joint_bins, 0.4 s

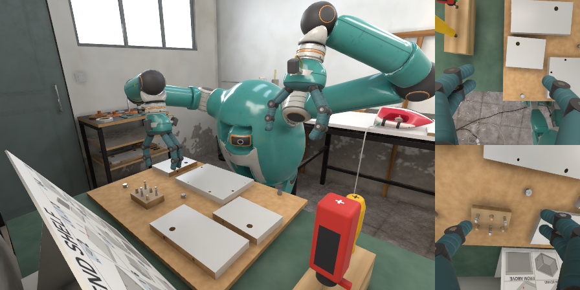R joints 120 43 -68 90 97 -90 -29, 521 11 125, 8 14 -99, -24 96 11, 93, tips 0 -58 146, 12 52 147, -12 52 147. L joints 156 112 -92 122 -70 99 -47, 398 354 257, 32 -3 -95, -2 -100 2, 92, tips 0 57 146, 12 -52 147, -12 -52 147. Torso joints 391. Base. Camera 874 567 391, -69 -64 -32, -67 74 -3

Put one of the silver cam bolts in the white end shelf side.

114 123 124 111 115 153 87 128 128 136 128 128 116 128 128 116 128 116 136 127 96 95 88 82 159 128 123 129 128 133 128 128 133 128 128 128 128 128
